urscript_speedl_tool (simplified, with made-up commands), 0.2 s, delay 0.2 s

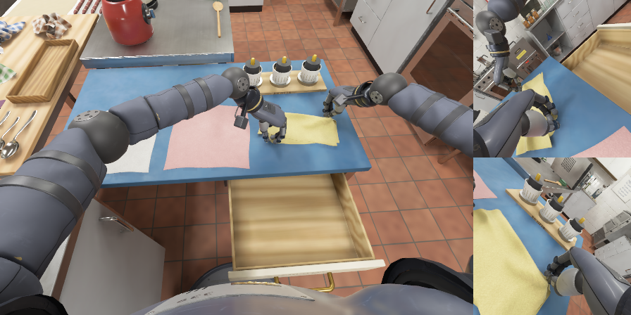R 307 547 509, 0 100 2, -25 -2 97, 0, tips 17 50 121, 24 55 125, 7 49 123, -10 43 56, -22 42 51. L 101 554 418, 1 100 0, -100 1 4, 6, tips 15 -41 126, 24 -66 125, 7 -57 125, -10 -40 66, -21 -39 59. Base. Head -5 58. Camera 1430, 0 85 53, 100 0 0

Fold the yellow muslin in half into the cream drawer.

right: speedl(in_tool([0.000, 0.000, 0.000, 0.00, 0.00, 0.00]), a=5)
right: rq_move(255)
right: set_thumb([0.000, 0.000, 0.000])
right: set_index([0.000, 0.000, 0.000])
right: set_middle([0.000, 0.000, 0.000])
right: set_ring([0.000, 0.000, 0.000])
right: set_little([0.000, 0.000, 0.000])
left: speedl(in_tool([0.000, 0.000, 0.000, 0.00, 0.00, 0.00]), a=5)
left: rq_move(255)
left: set_thumb([0.002, -0.017, -0.015])
left: set_index([-0.002, 0.010, -0.008])
left: set_middle([0.000, 0.008, -0.006])
left: set_ring([0.000, 0.000, -0.011])
left: set_little([0.000, 0.000, -0.007])
set_base([0.000, 0.000, 0.00])
set_head([0.00, 0.00])
